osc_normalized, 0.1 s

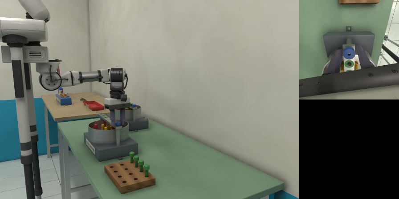R 529 -340 988, -1 0 -100, -94 -34 1, 38. Base. Camera 283 -1406 1290, 35 92 -17, 94 -35 1

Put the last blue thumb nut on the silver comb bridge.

[0.000, 0.000, 0.069, 0.000, 0.000, 0.000, 0.31, 0.000, 0.000, 0.000]
